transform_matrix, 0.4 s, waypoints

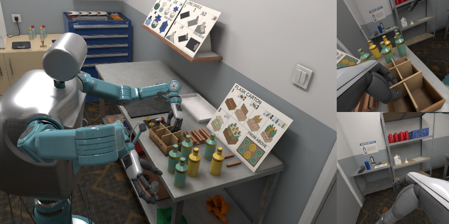R 456 -308 221, 77 -15 -61, -19 -98 0, 96, tips 15 -12 123, 21 106 124, 4 106 125. L 559 250 70, -32 -14 -94, -51 86 4, 15, tips 15 -30 124, 20 -60 126, 5 -59 124. Base. Camera 387 -973 872, 11 86 -49, 99 -8 8
right matrix: 0.604 -0.188 0.775 0.456 -0.113 -0.982 -0.151 -0.308 0.789 0.004 -0.614 0.221; gripper: 0.096; thumb: 0.015 -0.012 0.123; index: 0.021 0.106 0.124; middle: 0.004 0.106 0.125
left matrix: -0.799 -0.511 -0.316 0.559 -0.492 0.858 -0.144 0.250 0.345 0.041 -0.938 0.070; gripper: 0.015; thumb: 0.015 -0.030 0.124; index: 0.020 -0.060 0.126; middle: 0.005 -0.059 0.124
base: 0.000 0.000 0.000

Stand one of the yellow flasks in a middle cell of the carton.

right matrix: 0.602 -0.188 0.776 0.456 -0.116 -0.982 -0.148 -0.308 0.790 0.000 -0.613 0.221
left matrix: -0.795 -0.518 -0.316 0.560 -0.499 0.854 -0.146 0.249 0.345 0.042 -0.938 0.086; gripper: 0.018; thumb: 0.015 -0.029 0.124; index: 0.021 -0.064 0.125; middle: 0.005 -0.065 0.125
base: 0.000 0.001 0.000
